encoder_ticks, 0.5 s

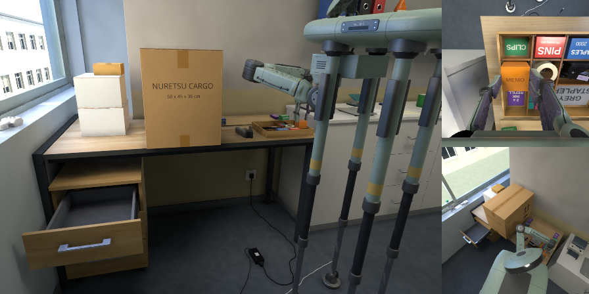R joints -28 104 87 128 -103 -84 -82, 524 -227 833, 0 0 -100, 30 95 0, 51. Torso joints 599. Base. Camera -552 1018 1194, 79 -51 -33, -53 -85 2
1730,3234,3032,3504,872,1092,1113,51,599,0,0,2048

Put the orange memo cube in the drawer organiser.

1736,3222,3073,3510,906,1118,1107,66,599,0,0,2048
